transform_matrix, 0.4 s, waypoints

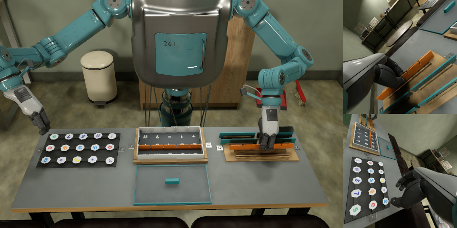R 520 -452 138, 0 0 -100, 71 71 0, 33, tips 15 23 125, 24 70 125, 7 70 125. L 515 263 37, 0 0 -100, -100 1 0, 0, tips 16 -44 123, 22 -56 124, 4 -56 126. Base. Camera 1209 -75 784, -75 3 -66, 3 100 1
right matrix: -0.705 0.709 0.000 0.520 0.709 0.705 -0.002 -0.452 -0.001 -0.001 -1.000 0.138; gripper: 0.033; thumb: 0.015 0.023 0.125; index: 0.024 0.070 0.125; middle: 0.007 0.070 0.125
left matrix: -0.005 -1.000 0.000 0.515 -1.000 0.005 -0.003 0.263 0.003 0.000 -1.000 0.037; gripper: 0.000; thumb: 0.016 -0.044 0.123; index: 0.022 -0.056 0.124; middle: 0.004 -0.056 0.126
base: 0.000 0.000 0.000

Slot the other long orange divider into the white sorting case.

right thumb: 0.015 0.023 0.124
left matrix: -0.001 -1.000 0.016 0.510 -1.000 0.001 -0.003 0.235 0.003 -0.016 -1.000 0.072; thumb: 0.018 -0.060 0.116; index: 0.021 -0.047 0.121; middle: 0.005 -0.049 0.123
